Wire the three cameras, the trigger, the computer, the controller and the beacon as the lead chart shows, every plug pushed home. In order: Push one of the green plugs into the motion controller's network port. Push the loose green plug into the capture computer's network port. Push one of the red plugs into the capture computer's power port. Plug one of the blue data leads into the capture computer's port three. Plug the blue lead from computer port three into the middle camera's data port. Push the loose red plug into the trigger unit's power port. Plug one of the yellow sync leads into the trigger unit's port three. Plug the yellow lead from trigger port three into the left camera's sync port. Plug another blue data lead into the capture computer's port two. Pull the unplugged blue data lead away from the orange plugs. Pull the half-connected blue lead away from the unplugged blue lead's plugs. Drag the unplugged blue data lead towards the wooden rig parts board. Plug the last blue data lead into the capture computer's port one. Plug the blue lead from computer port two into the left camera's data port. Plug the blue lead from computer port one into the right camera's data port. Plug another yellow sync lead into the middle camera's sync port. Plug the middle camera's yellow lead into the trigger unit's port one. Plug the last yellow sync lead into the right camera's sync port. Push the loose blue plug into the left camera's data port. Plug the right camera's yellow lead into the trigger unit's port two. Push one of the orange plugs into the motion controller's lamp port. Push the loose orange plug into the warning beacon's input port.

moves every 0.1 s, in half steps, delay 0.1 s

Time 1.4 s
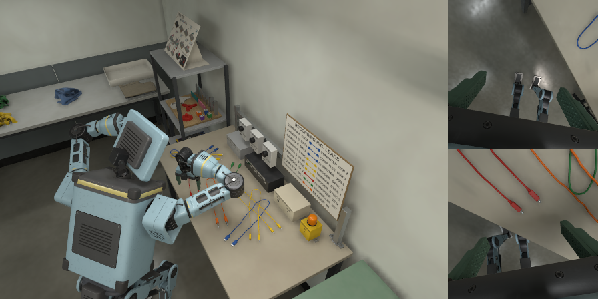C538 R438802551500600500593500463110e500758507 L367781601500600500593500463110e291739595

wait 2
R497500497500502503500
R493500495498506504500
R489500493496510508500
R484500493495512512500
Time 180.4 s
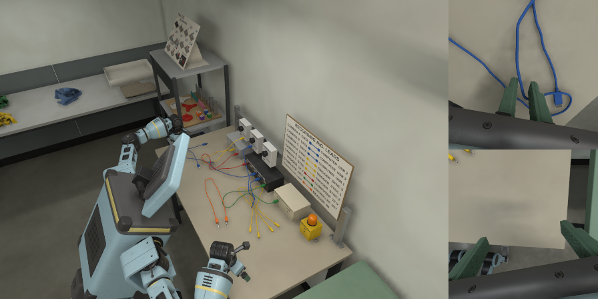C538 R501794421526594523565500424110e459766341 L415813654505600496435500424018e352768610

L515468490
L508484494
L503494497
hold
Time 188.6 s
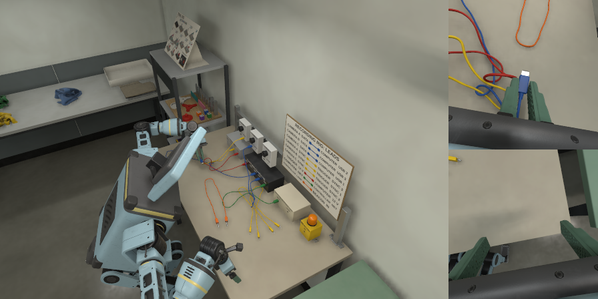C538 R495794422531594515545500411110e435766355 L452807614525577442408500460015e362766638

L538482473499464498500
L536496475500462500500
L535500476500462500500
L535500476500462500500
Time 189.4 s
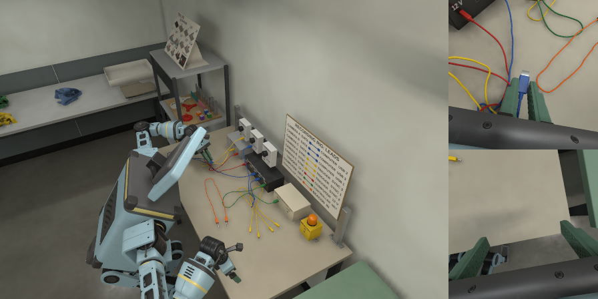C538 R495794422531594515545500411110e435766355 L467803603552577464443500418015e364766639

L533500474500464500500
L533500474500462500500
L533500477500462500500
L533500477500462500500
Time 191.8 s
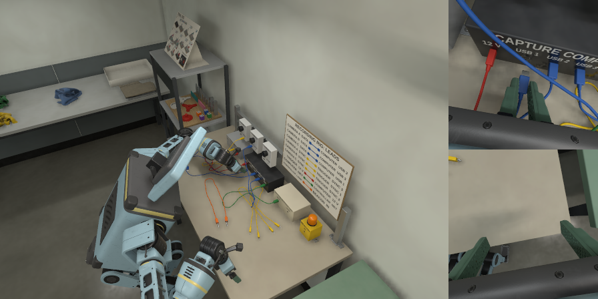C538 R495794422531594515545500411110e435766355 L517816595558577528543500410015e428777632

L511504509498500501500
L523506517
L526506518498498501500
L519502513
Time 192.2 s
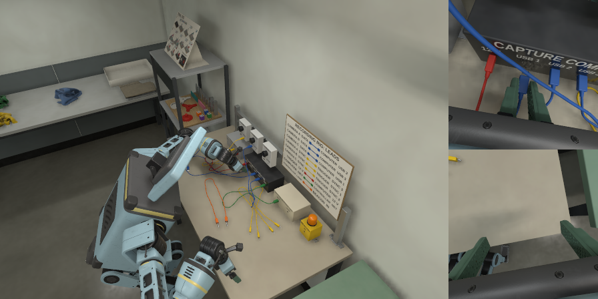C538 R495794422531594515545500411110e435766355 L520817598557577528544500410015e429777631

L515500508
L515500508
L515500508
L519502510
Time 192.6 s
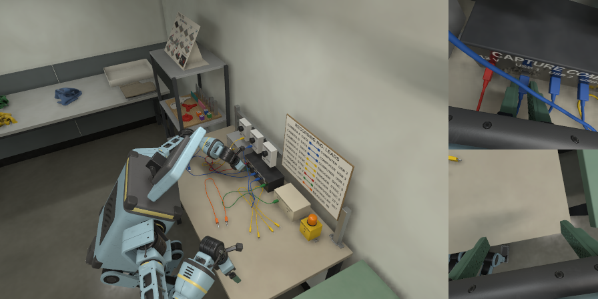C538 R494794422531594516545500411110e435766355 L523817599557578528544500410015e430777630

L515502508
L512502508500500497500
hold
hold
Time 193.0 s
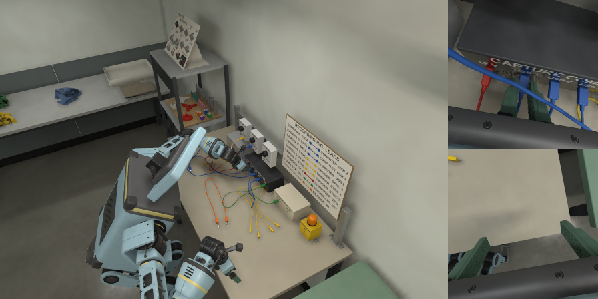C538 R495794422531594515545500411110e435766355 L524817599557578527544499410015e431777630

L511504507502500496500
L516504510503500495500
L520506512503500495500
L524506513503500495500
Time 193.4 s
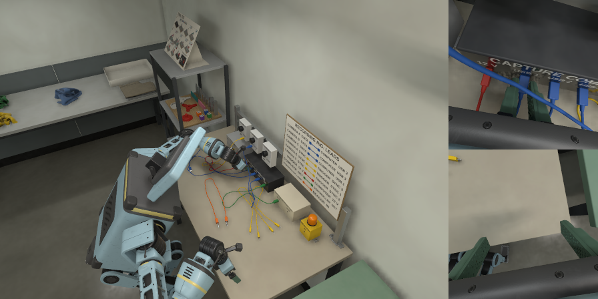C538 R494794422531594516545500411110e435766355 L524817599557577528544499410015e431778630

hold
hold
L513504510
L504502505502500496500
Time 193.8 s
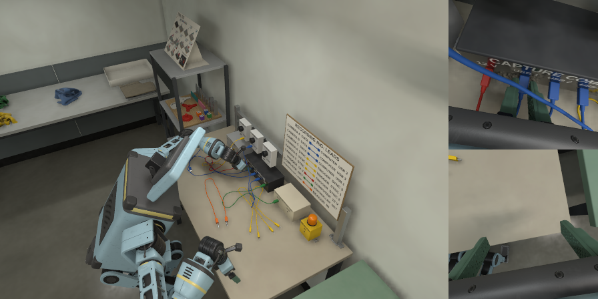C538 R494794422531594516545500411110e435766355 L524817599557577528544500410015e431778630

L493500498499500498500
L482498491498498501500e490494506
L476496487e494488505
L473492486500500503500e494488505
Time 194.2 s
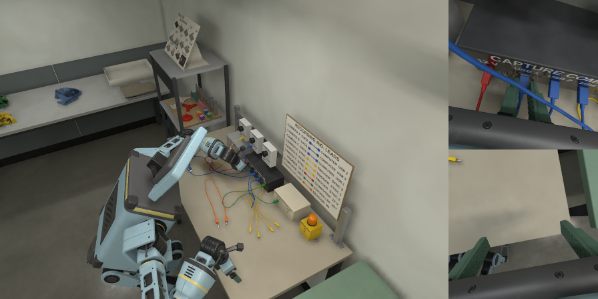C538 R495794422531594515545500411110e435766355 L522817598557577528544499410015e430777631

L484492493e491500505
Le496502501
L500502500
hold
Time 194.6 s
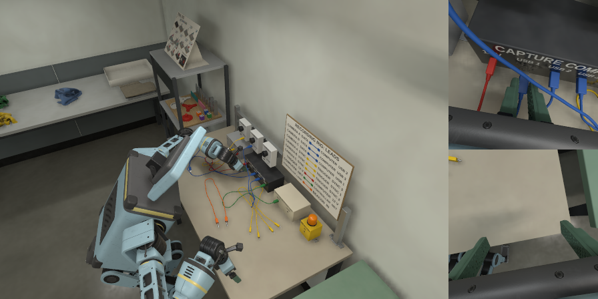C538 R495794422531594515545500411110e434766355 L520816598557577528544500410015e429777631

hold
hold
L504502502498500504500
L508504504497498505500
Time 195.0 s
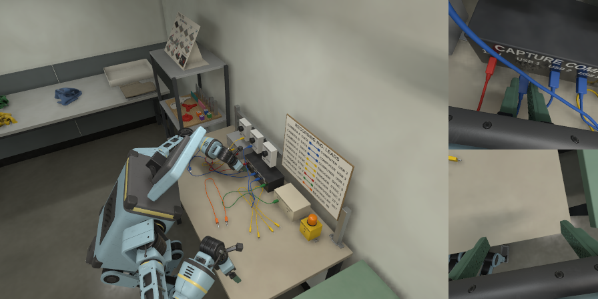C538 R495794422531594515545500411110e434766355 L519816597557578528544500410015e429777631

L512504505498498504500
L514502507500500503500
L514500507
L512500505
